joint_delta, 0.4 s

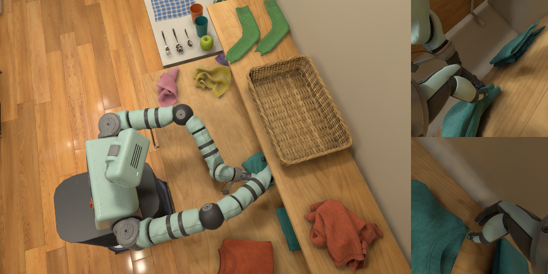R joints 126 37 -120 44 127 -52 46, 807 -160 864, 2 0 -100, 100 -1 2, 28, tips 13 19 105, 18 60 105, 3 60 105. L joints 119 20 -98 76 38 -60 119, 689 -160 840, 52 -22 -83, -77 31 -56, 1, tips 13 -32 104, 18 -45 106, 3 -45 106. Torso joints 89. Base. Camera 414 -392 2130, 8 37 -93, 96 -28 -4

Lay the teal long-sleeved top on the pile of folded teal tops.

R491507505496497506487501t500500500i500500500m500501500 L500500500499500500500499t503475488i498521490m501511494
